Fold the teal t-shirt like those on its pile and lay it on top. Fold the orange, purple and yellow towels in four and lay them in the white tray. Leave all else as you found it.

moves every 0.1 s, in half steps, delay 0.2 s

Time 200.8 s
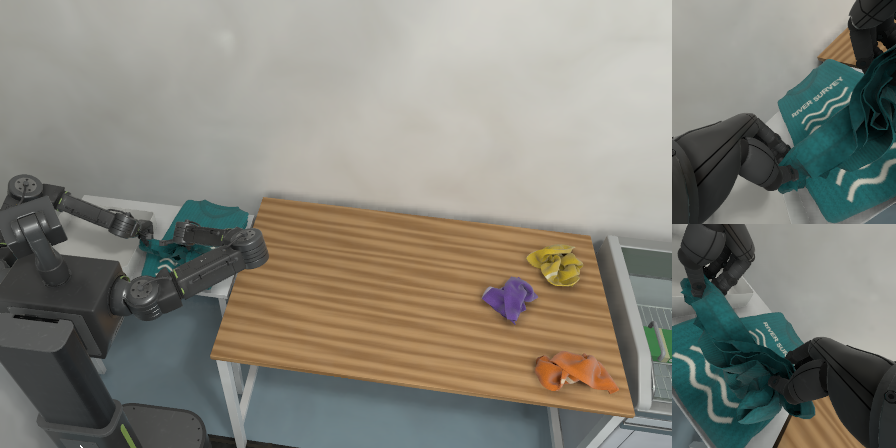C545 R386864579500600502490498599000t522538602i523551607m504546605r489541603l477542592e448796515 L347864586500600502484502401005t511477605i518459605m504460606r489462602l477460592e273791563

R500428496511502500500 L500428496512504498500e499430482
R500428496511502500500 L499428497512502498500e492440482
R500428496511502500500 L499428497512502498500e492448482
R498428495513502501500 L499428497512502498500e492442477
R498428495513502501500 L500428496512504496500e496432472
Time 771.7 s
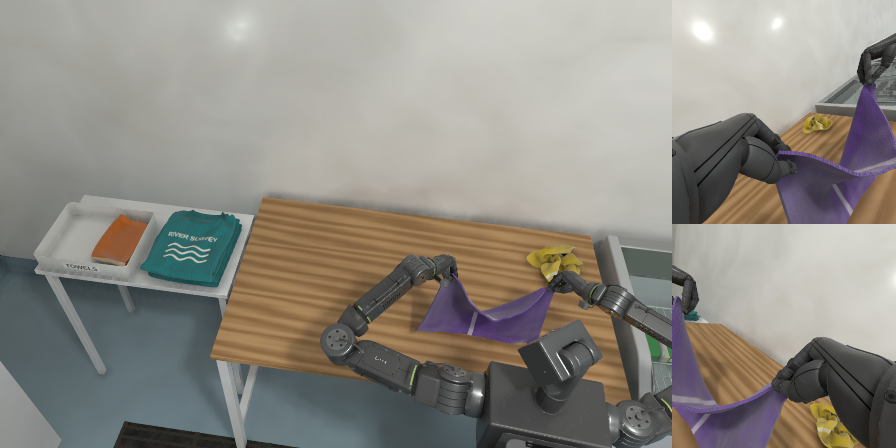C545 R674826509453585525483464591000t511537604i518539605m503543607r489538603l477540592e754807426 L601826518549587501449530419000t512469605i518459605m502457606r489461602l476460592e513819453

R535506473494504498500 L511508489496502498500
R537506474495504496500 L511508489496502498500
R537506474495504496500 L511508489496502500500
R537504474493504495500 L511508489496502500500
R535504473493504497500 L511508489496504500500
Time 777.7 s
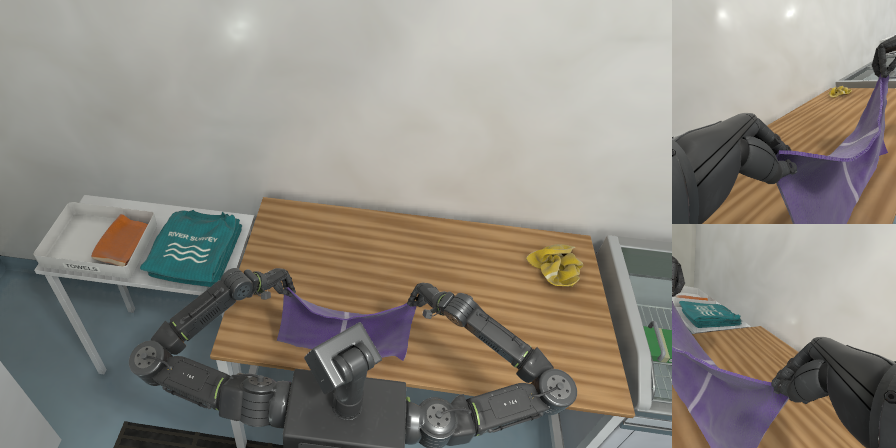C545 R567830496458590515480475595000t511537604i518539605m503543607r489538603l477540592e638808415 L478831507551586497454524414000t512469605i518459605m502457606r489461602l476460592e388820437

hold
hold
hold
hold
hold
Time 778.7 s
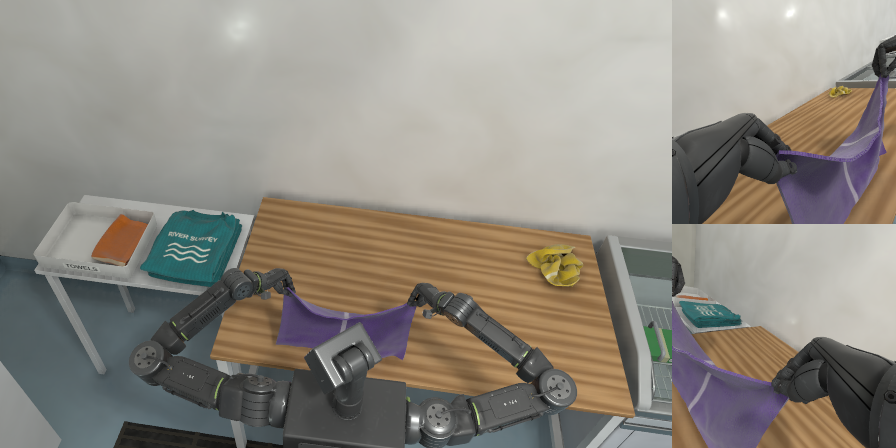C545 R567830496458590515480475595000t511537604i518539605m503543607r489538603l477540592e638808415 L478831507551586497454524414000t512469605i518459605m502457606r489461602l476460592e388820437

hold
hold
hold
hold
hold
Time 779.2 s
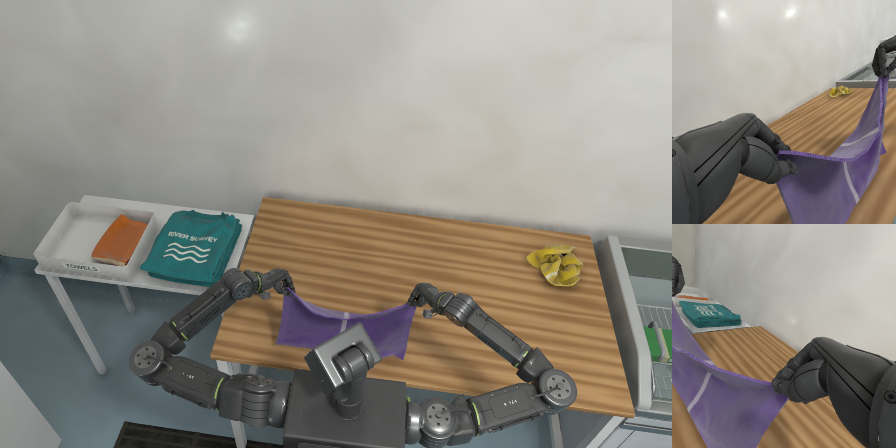C545 R567830496458590515480475595000t511537604i518539605m503543607r489538603l477540592e638808415 L478831507551586497454524414000t512469605i518459605m502457606r489461602l476460592e388820437

hold
hold
hold
R498500499500502500500 L491504501498502499500
R500500500498504499500 L490506504496504498500
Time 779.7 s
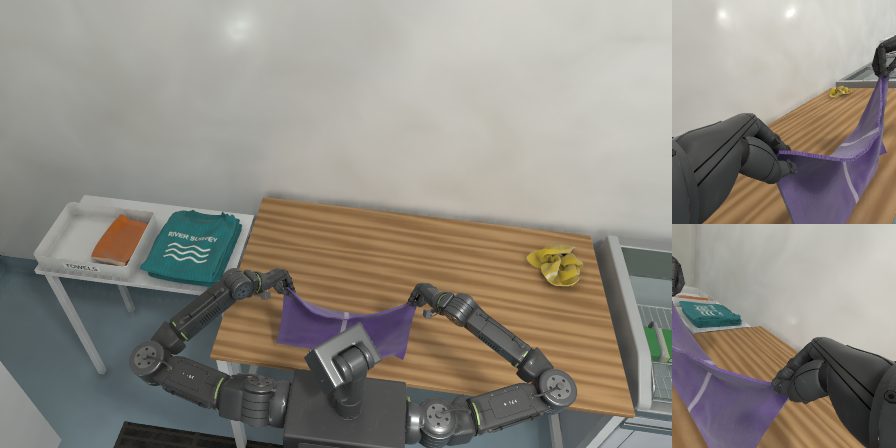C545 R567830496458590515480475595000t511537604i518539605m503543607r489538603l477540592e638808415 L478831507551586497454524414000t512469605i518459605m502457606r489461602l476460592e388820437

R502500501 L488508508496506498500
R503500499496504498500 L487508510496506498500
R503500499496504498500 L487508510496506498500
R503500499496504498500 L487508510496506498500
R503500499496504498500 L487508510494504498500
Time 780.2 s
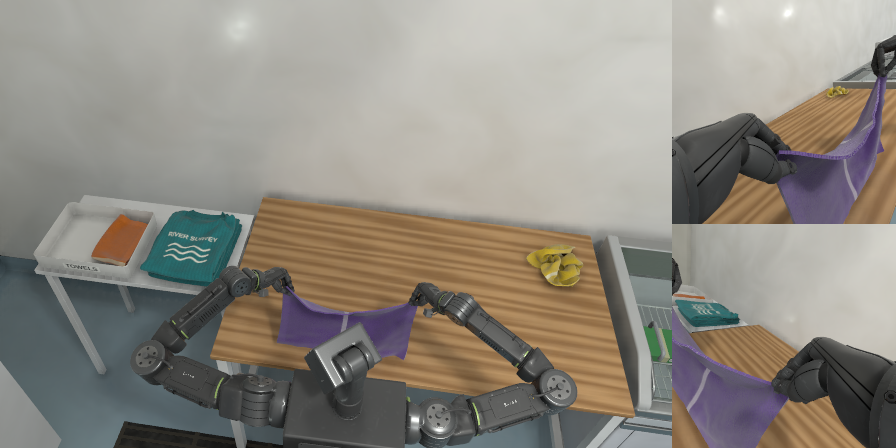C545 R568830497459590514482477596000t511537604i518539605m503543607r489538603l477540592e638808415 L477832508551586494452523415000t512469605i518459605m502457606r489461602l476460592e389821438

R504502502496504498500 L487508510494504498500
R501506507496504498500 L490512513
R501512513 L496516516497502501500
R499518519496500498500 L497520518497502501500
R498520521 L498520521
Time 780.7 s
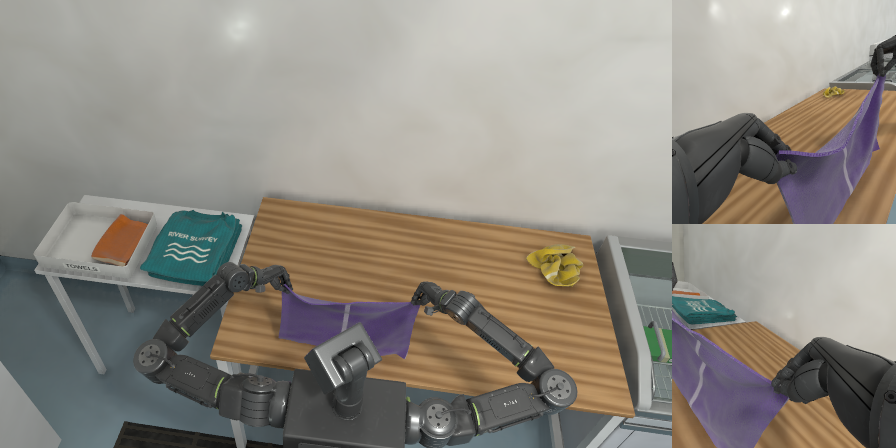C545 R569830497460591514485479597000t511537604i518539605m503543607r489538603l477540592e638807415 L475833510552585490450521416000t512469605i518459605m502457606r489461602l476460592e390823440

R498520521496500498500 L498522521497500501500
R498518521 L498520521497500501500
R498518521 L500520522497500503500
R498520521498500499500 L500520522
R500524522 L500524522
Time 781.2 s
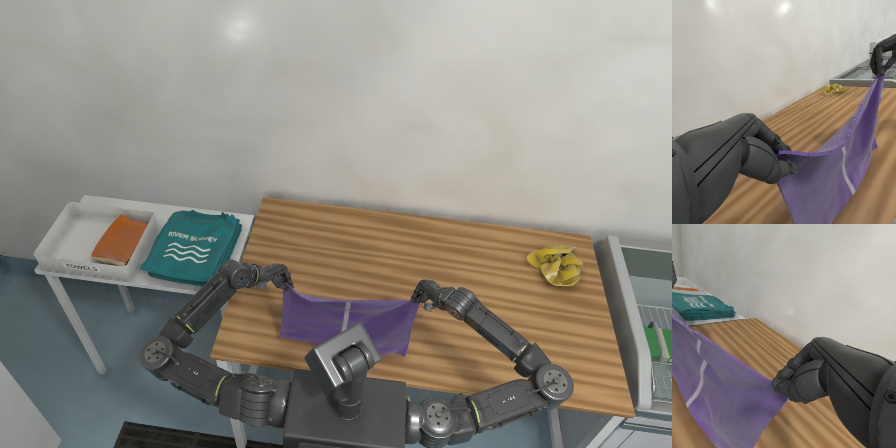C545 R570833502461591511485481597000t511537604i518539605m503543607r489538603l477540592e637808419 L476837515551585488449519416000t512469605i518459605m502457606r489461602l476460592e393826444

R501528524498500499500 L499530523
R500530526498500499500 L500532526497500501500
R500532526 L500534526
R500532526498502499500 L500534526
R498532525 L500534526
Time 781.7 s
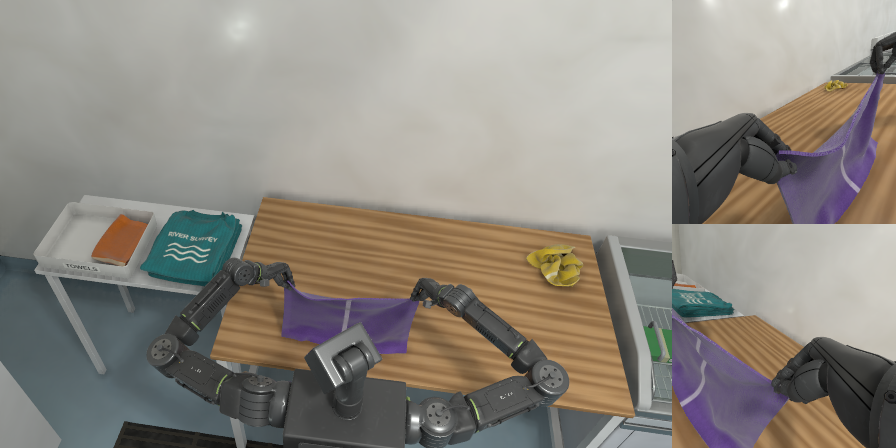C545 R571838507461591510485483597000t511537604i518539605m503542607r489538603l477540592e636809422 L477842520550585487449517416000t512469605i518459605m502457606r489461602l476460592e396829448

R498532525498500499500 L500534526
R498532525 L500534526499500502500
R500532526498500499500 L500534526
R500532526 L499534528497500501500
R498534525498500499500 L500532526
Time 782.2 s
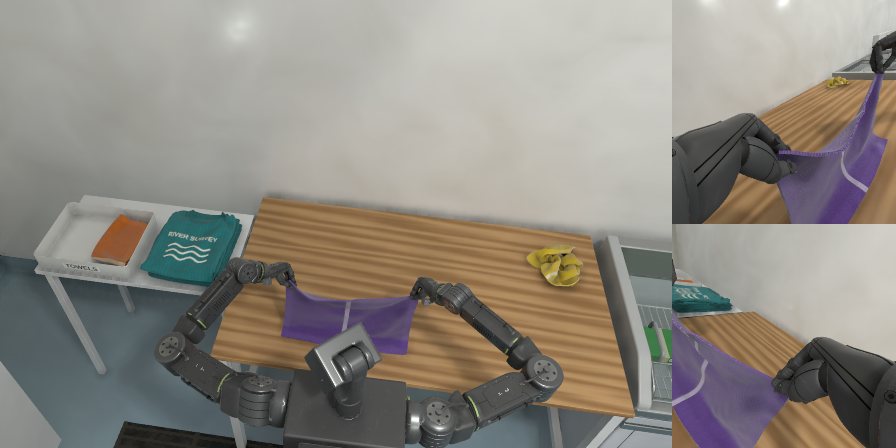C545 R572845513461592509485484598000t511537604i518539605m503542607r489538603l477540592e634811426 L478848526550586486449516416000t512469605i518459605m502457606r489461602l476460592e399833451

R498532525 L500532526
R498532525498500499500 L500534526
R498532525 L500534526499498502500
R500532526e498506506 L502534527499500502500
R500532526 L501534529e534510532
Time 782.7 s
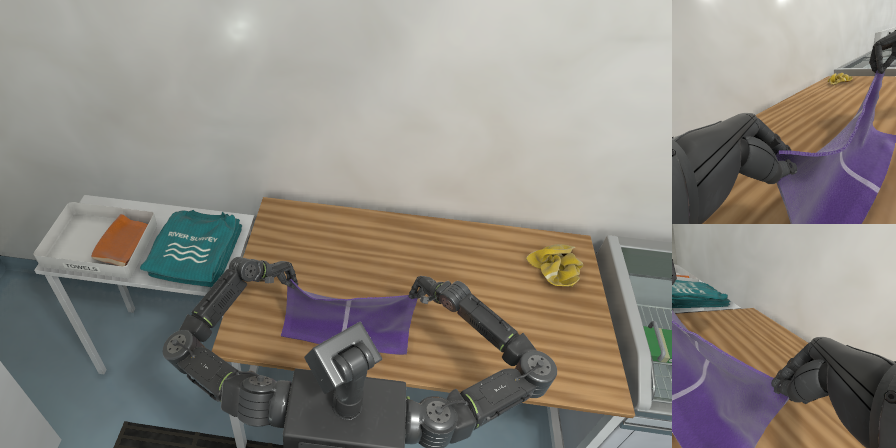C545 R572851519461592508485485598000t511537604i518539605m503542607r489538603l477540592e632813430 L478855532550586485449515416000t512469605i518459605m502457606r489461602l476460592e403836455

R500532526503500499500 L501536529502502501500e533508529
R500534526 L501534529
R500534526503498497500 L502536527
R498534525 L502536527502500501500
R498534525 L501536529504500502500
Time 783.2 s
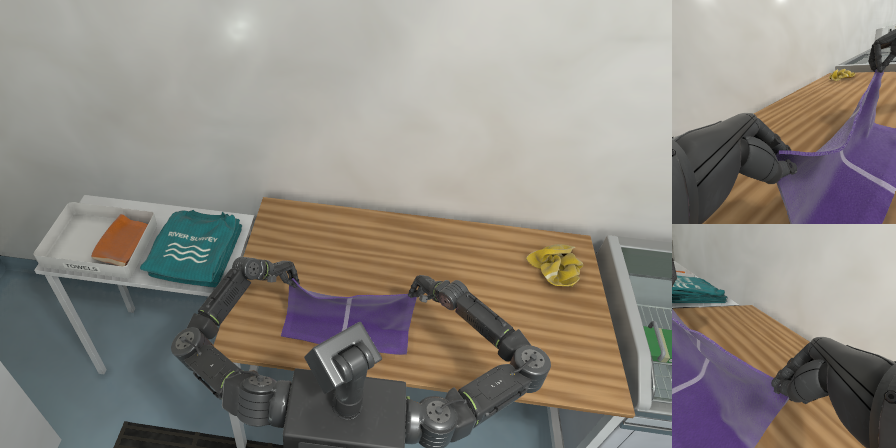C545 R573858525461592508484485598000t511537604i518539605m503542607r489538603l477540592e630814435 L479861538549586485448515416000t512469605i518459605m502457606r489461602l476460592e408839459

R498534525501498498500 L499534528
R498534525503498499500 L499534528504502502500
R498532525 L502534527
R500532526503500497500 L502534527502502501500
R498532525 L501534529
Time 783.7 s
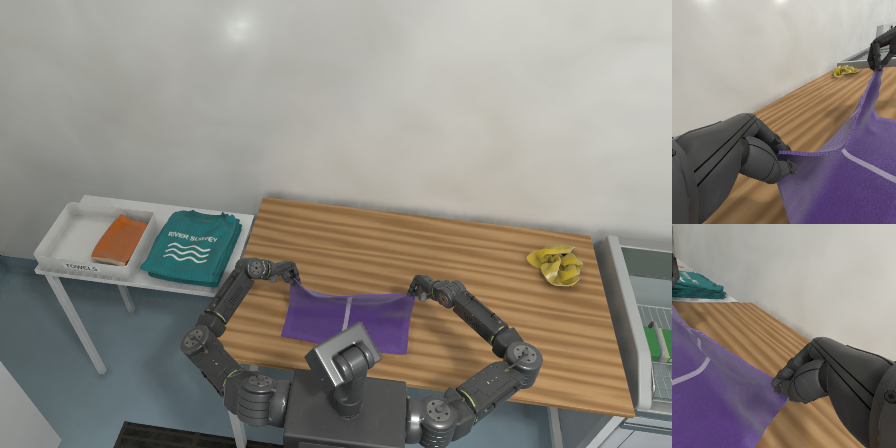C545 R574865531462592509483484597000t511537604i518539605m503542607r489538603l477540592e627817439 L480868544548587486447516417000t512469605i518459605m502457606r489461602l476460592e413841462

R499534523503500497500 L501534529502500501500
R497532523 L502534527504502502500
R498522514 L500524520
L498514510502500501500
hold
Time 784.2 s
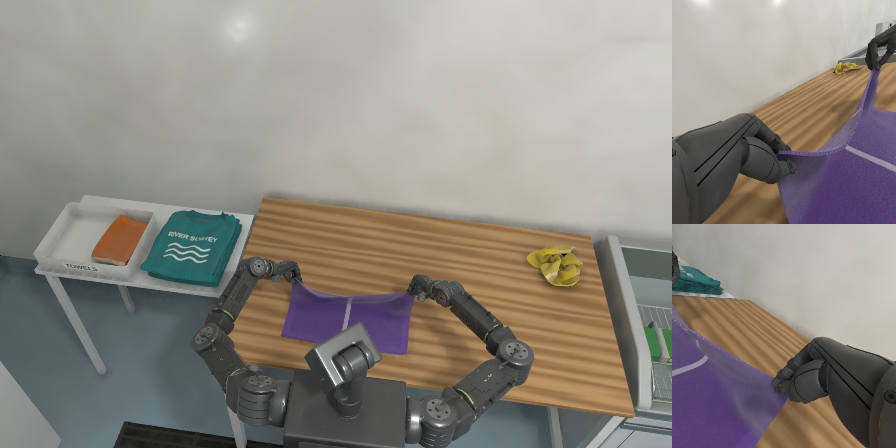C545 R575871537463592510482482597000t511537604i518539605m503542607r489538603l477540592e624821443 L481874550548587487446517418000t512469605i518459605m502457606r489461602l476460592e420844466

hold
R493500495
hold
hold
hold
R491502496500498500500 L496504500
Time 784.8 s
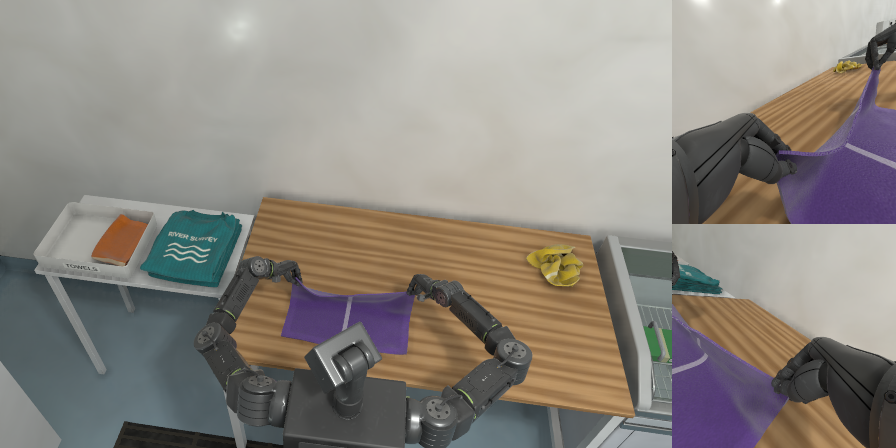C545 R575872537463592510482482597000t511537604i518539605m503542607r489538603l477540592e623822444 L481875550547587488446517417000t512469605i518459605m502457606r489461602l476460592e421844467

R489502495 L493506501
hold
hold
hold
hold
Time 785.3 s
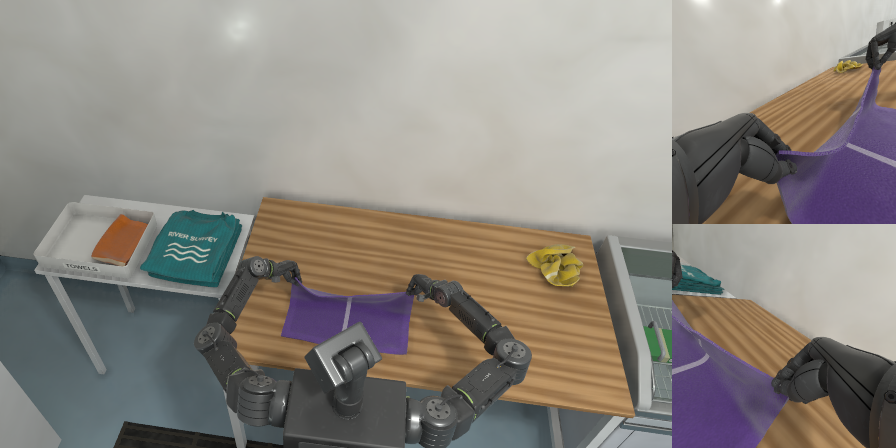C545 R575872537463592510481482597000t511537604i518539605m503542607r489538603l477540592e623822444 L480876551547587488446517417000t512469605i518459605m502457606r489461602l476460592e422844467

R494500493
R491504485503500499500 L494504493504502500500
R488508476505502498500 L493508486506502500500
R485512468506502496500 L490510478510502502500
R482514464508500497500 L489510474510502502500
R483516463508500497500 L489510474511502500500
R483516463508500497500 L488512476511504500500
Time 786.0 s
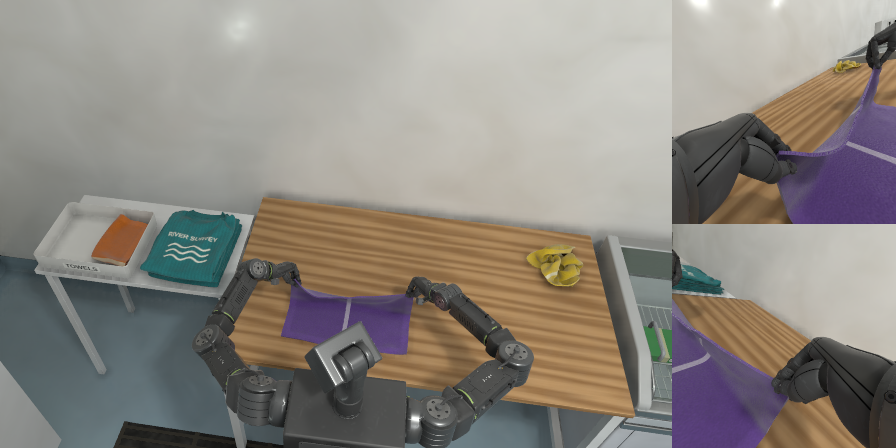C545 R574873535464592512482480596000t511537604i518539605m503542607r489538603l477540592e624822442 L480877549547588490446520418000t512469605i518459605m502457606r489461602l476460592e420845465

R482520464510500498500 L488516476513504499500
R484522465512500496500 L489522474515504500500
R486526466514500497500 L489524474516502498500
R486526466516502498500 L489524474516502498500
R488526467516502498500 L490524472516502498500
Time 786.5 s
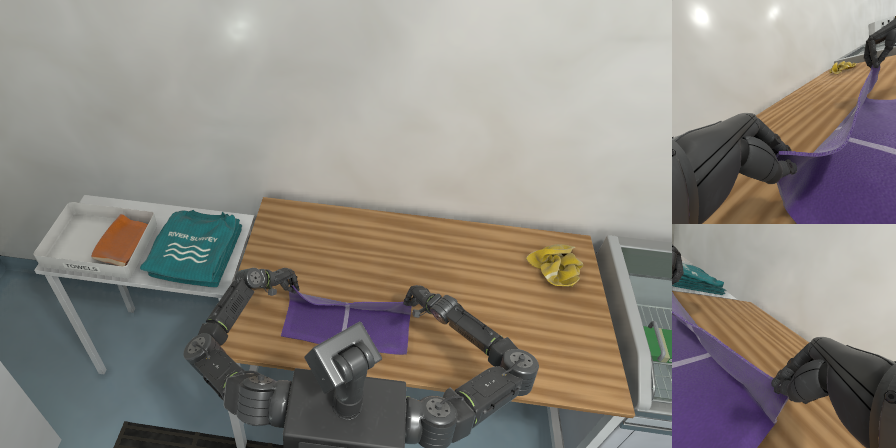C545 R572876529466592519482474595000t511537604i518539605m503542607r489538603l477540592e627825437 L478879544546589497444526422000t512469605i518459605m502457606r489461602l476460592e415848459

R486528466516500498500 L489526474516504498500
R488528467514500497500 L489524474516504498500
R488528467514500497500 L489526474518502499500
R488528467515502495500 L489526474518502499500
R488528467517502496500 L489526474518502499500
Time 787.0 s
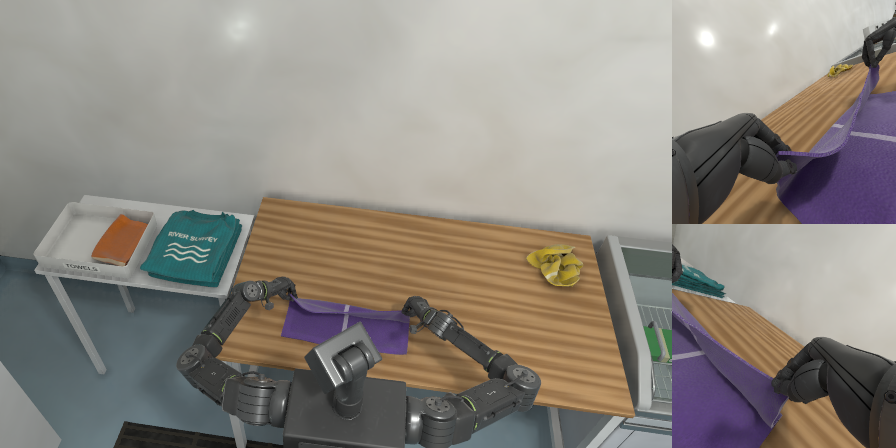C545 R571882523467590529482464592000t511537604i518539605m503542607r489538603l477540592e629834430 L477883539547588506443536426000t512469605i518459605m502457607r489461602l476460592e411851452

R490528468517502496500 L489528474516504498500
R489528469516500498500 L489528474516504498500
R488526471514500497500 L489526474516502498500
R489524474514500497500 L488524476516500498500e494510478
R491524475513502499500 L488524478514500497500
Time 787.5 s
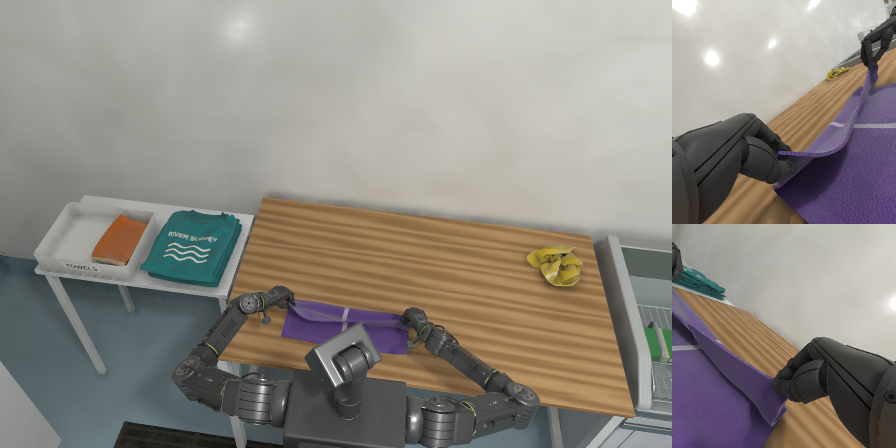C545 R569887517470587539482455587000t511537604i518539605m503542607r489538603l477540592e628843422 L475888534548586516442545432000t512469605i518459605m502457607r489461602l476460592e408855445

R491524475513502499500 L490524478514500497500
R491522475513502499500 L490524478512500496500
R490522476513500499500e494530456 L491524479514500497500
R490522476513500499500e491530455 L491524479514500497500
R492522477512500496500e488532452 L490524478514500497500
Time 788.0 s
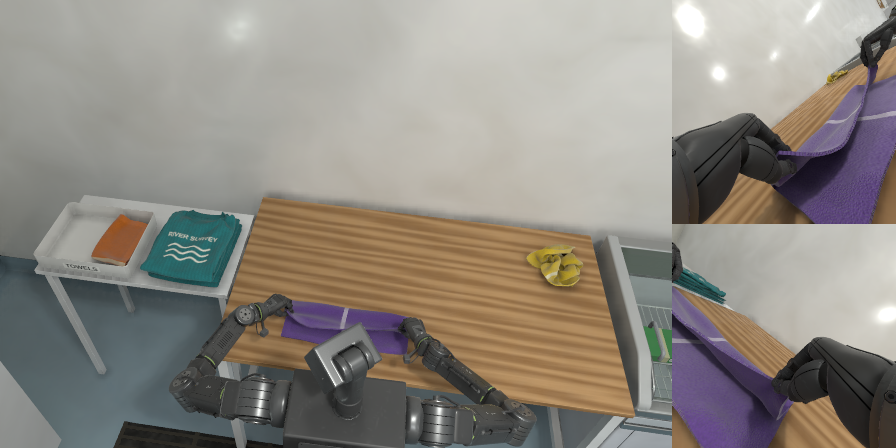C545 R568891513471583547482447583000t511537604i518539605m503542607r489538603l477540592e626852415 L474892530549583525443553437000t512469605i518459605m502457607r489461602l476460592e407859438

R492520477512502496500e483538447 L490524478514500497500
R490520476514502497500e477540445 L490524476514500497500
R490522476513502499500e474542444 L490524478514500497500m503513493
R492522477513502499500 L491522479514500497500
R493520480512502498500 L491522481512500496500
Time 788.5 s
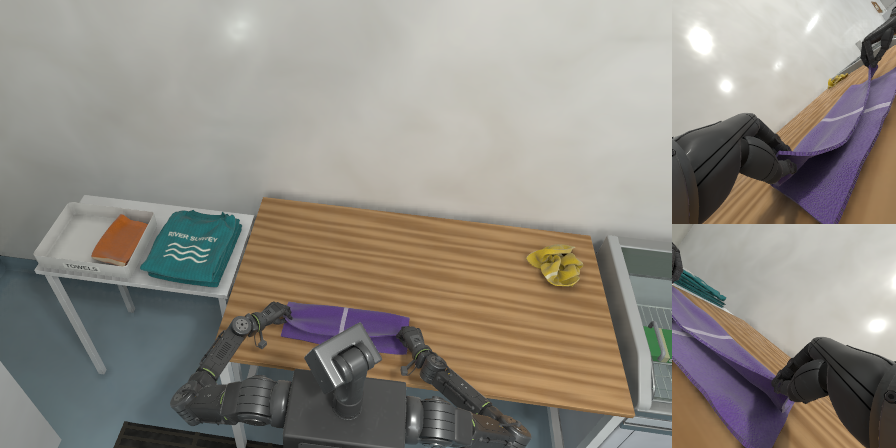C545 R566895508472579555482440578000t511537604i518539605m503542607r489538603l477540592e622859407 L473896526551579533444560443000t512469605i518459605m502457607r489461602l476460592e409865431

R494518482 L493520486510500498500
R495516487507502499500 L492520488508500497500
R495516487507502499500 L494518489506500496500
R494516489507502499500 L494518489505500498500
R495514487507504499500 L494518489507500499500
